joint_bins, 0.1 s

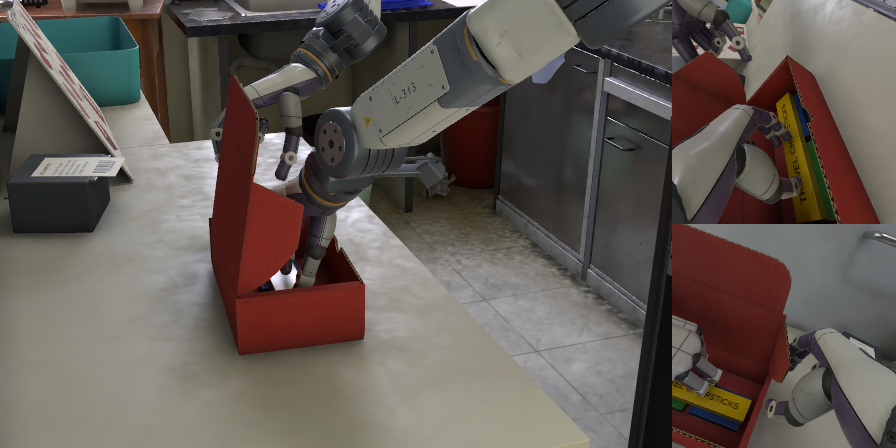R joints 48 43 -84 113 1 -54 101, 524 -73 905, 22 37 -90, 97 -5 22, 48, tips 15 16 125, 22 80 126, 6 78 125, -10 40 66, -22 39 59. L joints 75 35 -120 92 66 -12 -13, 519 74 824, 26 0 -97, -15 99 -4, 47, tips 14 -16 125, 24 -77 125, 6 -78 125, -10 -40 66, -21 -39 59. Torso joints 789. Base. Camera 733 1047 1311, -24 -89 -39, -96 27 0

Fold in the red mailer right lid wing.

116 119 130 122 94 120 140 120 128 128 128 128 128 128 128 128 128 128 128 128 128 128 128 128 128 128 128 128 128 128 121 129 128 128 128 128 128 128 128 128 128 128 128 128 128 128 128 128 128 128
